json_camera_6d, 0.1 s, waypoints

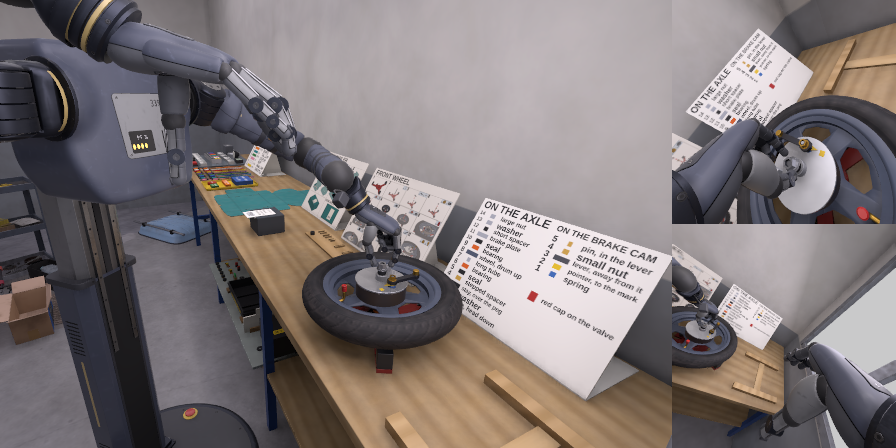R -110 -70 381, 23 89 39, 93 -32 18, 96, tips 15 -11 124, 21 103 125, 4 105 126, -13 105 122, -28 103 103. L 109 87 839, 2 95 32, -99 -3 13, 12, tips 15 -28 124, 15 -66 126, 6 -43 74, -10 -40 66, -21 -38 59. Base. Camera 523, 2 -94 -34
{"right": {"position": [-0.110, -0.070, 0.381], "rotation": [-0.282, -0.324, 0.903, 0.931, -0.318, 0.177], "gripper": 0.096, "thumb": [0.015, -0.011, 0.124], "index": [0.021, 0.103, 0.125], "middle": [0.004, 0.105, 0.126], "ring": [-0.013, 0.105, 0.122], "little": [-0.028, 0.103, 0.103]}, "left": {"position": [0.109, 0.087, 0.839], "rotation": [-0.135, 0.321, -0.937, -0.991, -0.026, 0.134], "gripper": 0.012, "thumb": [0.015, -0.028, 0.124], "index": [0.015, -0.066, 0.126], "middle": [0.006, -0.043, 0.074], "ring": [-0.010, -0.040, 0.066], "little": [-0.021, -0.038, 0.059]}, "base": [0.000, 0.000, 0.000]}

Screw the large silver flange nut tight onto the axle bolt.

{"right": {"position": [-0.110, -0.070, 0.380], "rotation": [-0.287, -0.320, 0.903, 0.929, -0.322, 0.182], "gripper": 0.096, "thumb": [0.015, -0.011, 0.123], "index": [0.021, 0.105, 0.125], "middle": [0.003, 0.106, 0.126], "ring": [-0.013, 0.106, 0.122], "little": [-0.027, 0.103, 0.103]}, "left": {"position": [0.108, 0.088, 0.839], "rotation": [0.075, 0.335, -0.939, -0.997, 0.046, -0.064], "gripper": 0.004, "thumb": [0.015, -0.033, 0.124], "index": [0.016, -0.059, 0.126], "middle": [0.006, -0.044, 0.074], "ring": [-0.010, -0.040, 0.066], "little": [-0.021, -0.039, 0.058]}, "base": [0.000, 0.000, 0.000]}
